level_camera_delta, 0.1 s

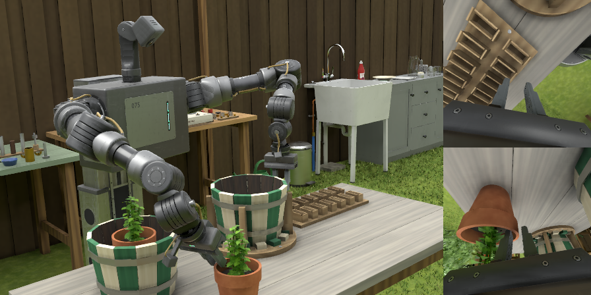R -36 564 1269, 40 79 47, -82 7 57, 19. L 191 588 1942, 1 100 0, -91 1 42, 30. Base. Camera 684, -1 22 98, 100 4 0

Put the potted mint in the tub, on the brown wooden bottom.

R506514508500500500500 L500500500 B500500500
